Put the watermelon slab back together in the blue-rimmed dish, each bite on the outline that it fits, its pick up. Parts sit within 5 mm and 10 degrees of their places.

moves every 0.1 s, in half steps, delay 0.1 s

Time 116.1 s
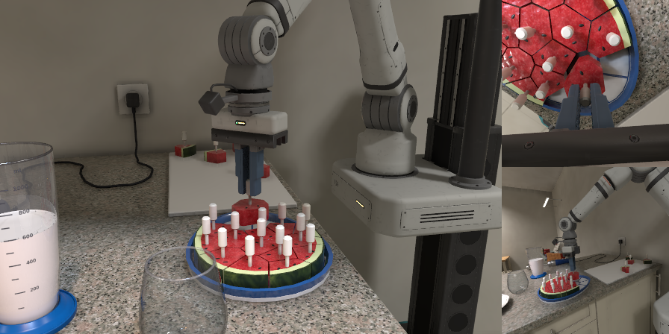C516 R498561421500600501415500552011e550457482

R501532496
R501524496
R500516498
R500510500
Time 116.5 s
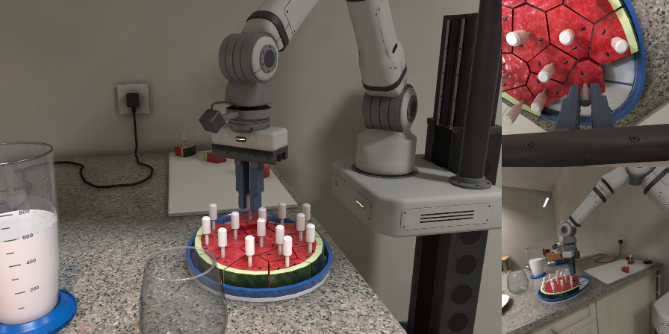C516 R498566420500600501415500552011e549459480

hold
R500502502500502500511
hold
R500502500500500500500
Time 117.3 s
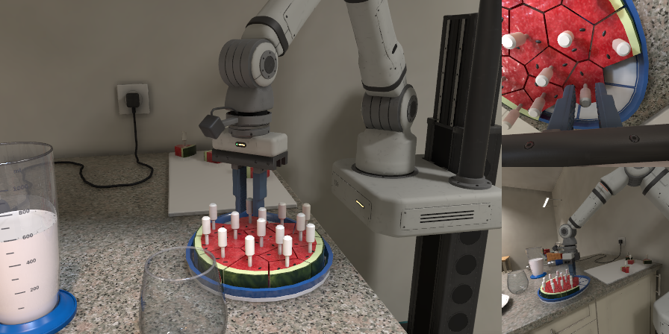C516 R498568420500600501415500552022e548459480

R499438508
R493436543500506500500
R486456580500514500506
R481476605500524500500
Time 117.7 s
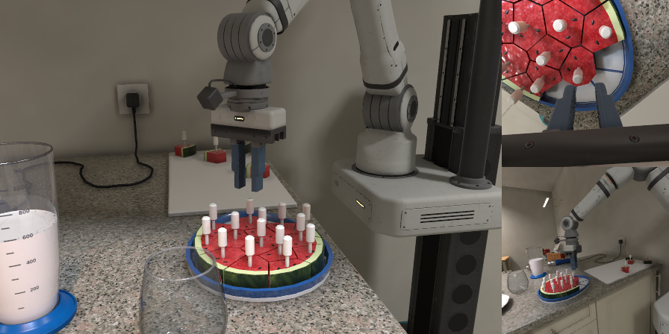C516 R497557428500600501417500556023e552454488

R479488611500532500500
R479496611500536500500
R478498612500538500500
R480498613502538500500
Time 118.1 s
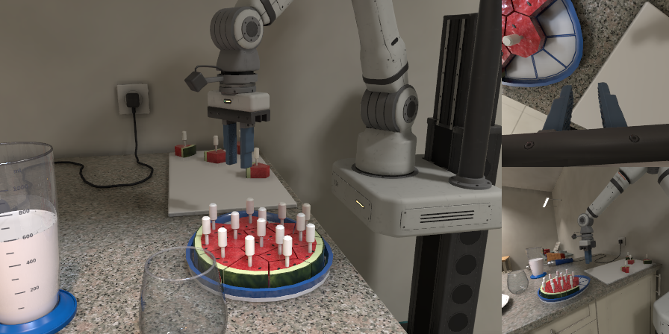C516 R492555452500600500434501575028e555448501

R479500611502538500500
R479500611502538500500
R479500611502538500500
R479500611500538500500
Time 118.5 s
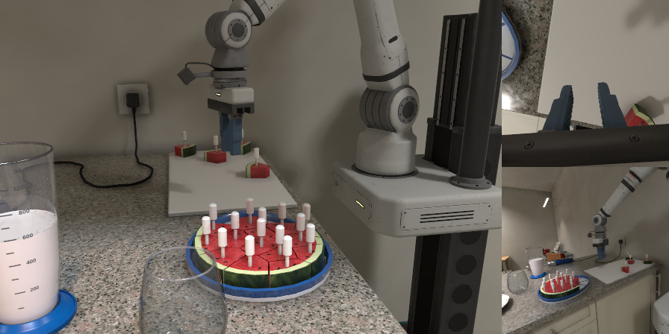C516 R488555475501600500457500590028e558446511

R479500611500538500500
R478500612502538500500
R478500612502538500500
R479500611502538500500
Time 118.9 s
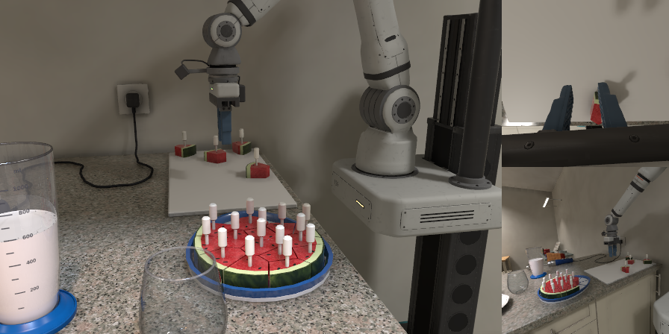C516 R485555495501600500480501598028e559445516

R480500613502538500500
R480500613502538500500
R478504612502536500500
R479506605502530500500
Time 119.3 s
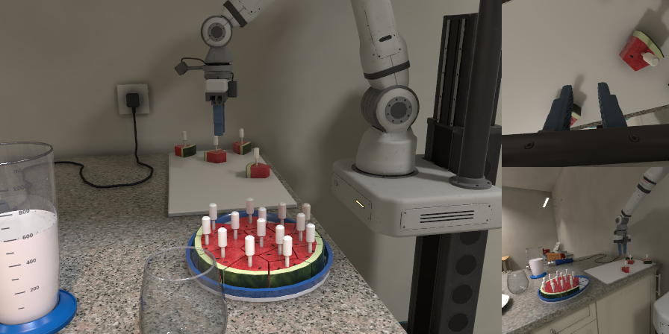C516 R480555522501600499511501599028e557445524

R481508593502522502500
R486510568
R491512543
R495508521500500500500
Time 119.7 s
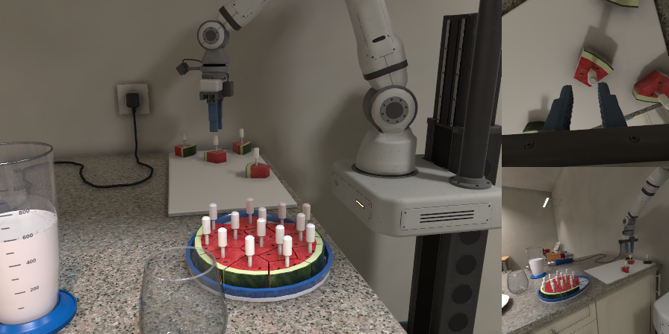C516 R477557537501600500521500598028e553446528

hold
R500500500
hold
R500502500
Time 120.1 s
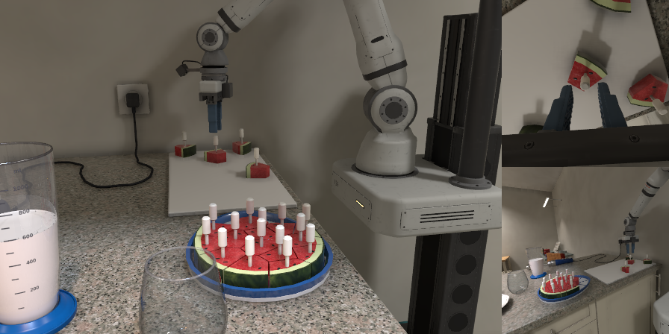C516 R477558538501600499521500598028e553446529

R500514500
R500528500
R500538500
R500538500500500500481
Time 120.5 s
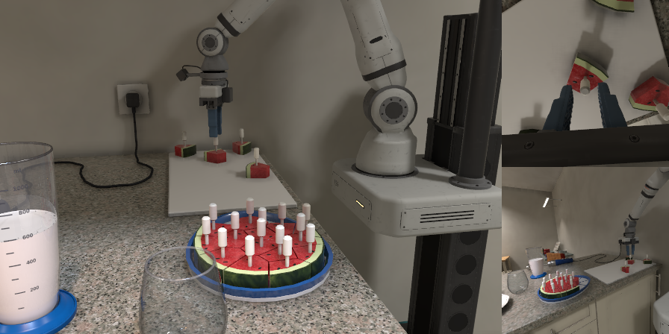C516 R477563538501600500521500598028e550447529

R502526500
R500512500
hold
R500500500
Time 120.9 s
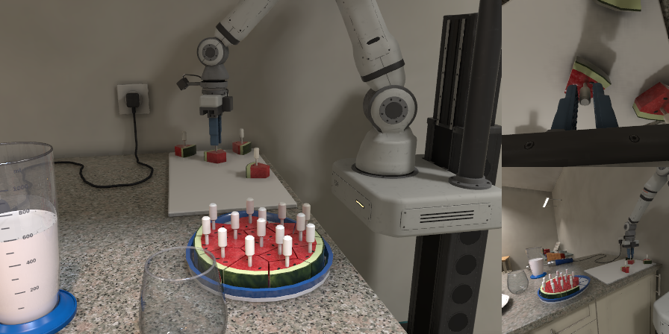C516 R477567538501600500521500598011e548448529

hold
hold
R500500500500500500497
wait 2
R500480498
R501458494
R503432475500498500500
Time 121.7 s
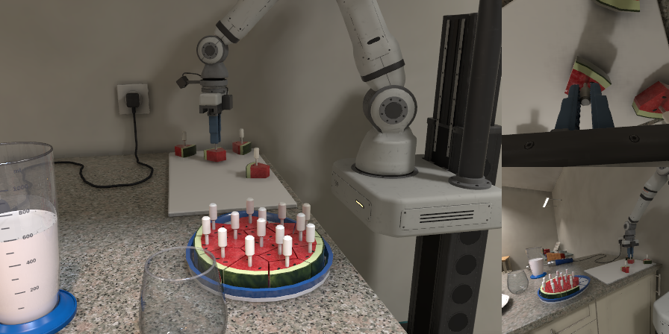C516 R477563537501600500521500598011e550447529

R504420451500494500500
R507430423500492500500
R510450402500490500500
R509470390500488500500
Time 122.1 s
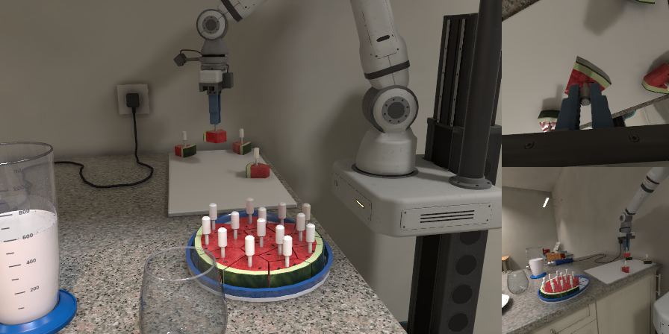C516 R479549523500600500516500599011e559444524

R510486386500488500500
R510496384498488500500
R510498384498486500500
R510500384498486500500
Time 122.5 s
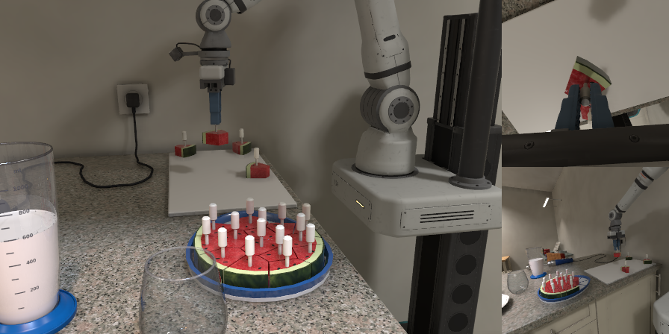C516 R480547499500600500507499600011e560444519

R512500384500488500500
R512502384500488498500
R510502384498488500500
R510502384498488500500
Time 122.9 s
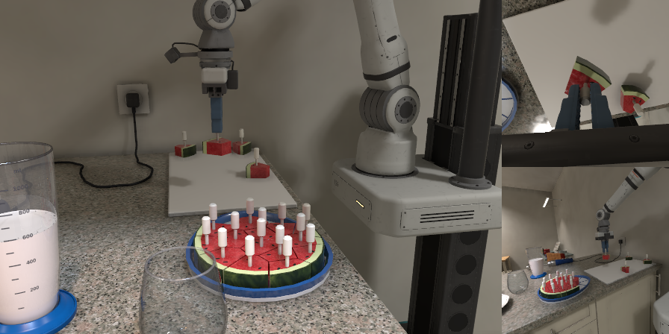C516 R482547475500600501498499600011e557446511

R510500384498488500500
R510504384498486500500
R510508384498486500500
R510512386500488500500
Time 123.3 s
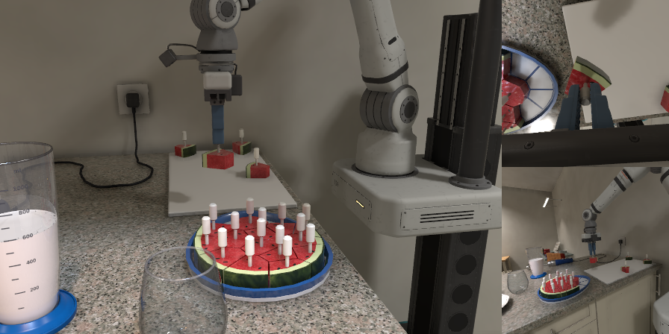C516 R484547451500600501488499599011e553449500

R510520388500490500500
R508532398498490500500
R506542415498492500500
R504544447
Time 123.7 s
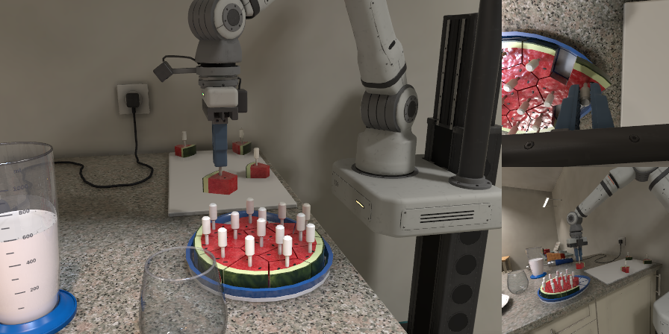C516 R486553429500600501481499598011e547456488

R503538475
R501520494
hold
R500500500
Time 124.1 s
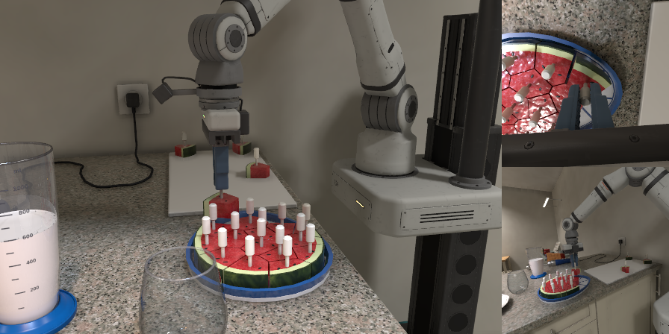C516 R486559426500600500481499598011e545458485

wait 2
R500506502
R500512502
R500524500
R502530498
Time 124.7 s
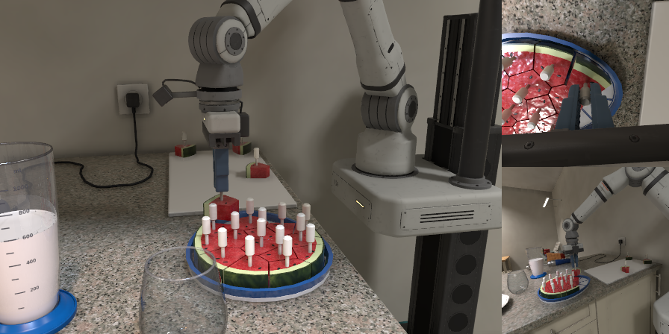C516 R486560426500600500481500598011e545458484

R501530496
R501524496
R502516498
R502510500
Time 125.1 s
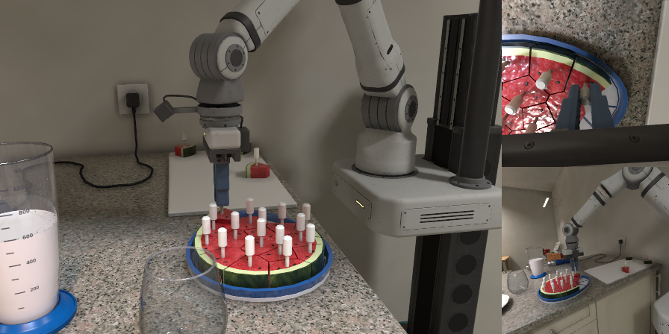C516 R486566425500600500481500598011e544460482

hold
R500502500500500500511
hold
hold
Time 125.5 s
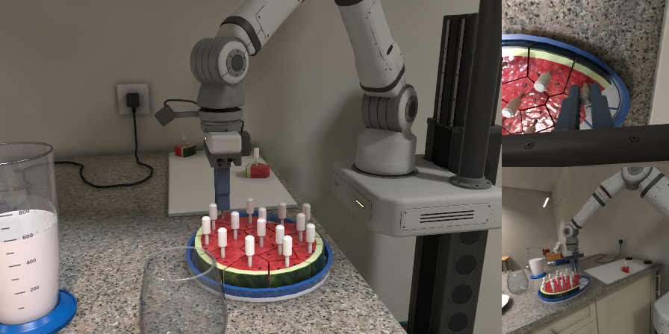C516 R487567425500600500481500598012e543461482

hold
hold
hold
R500466502
R501436510
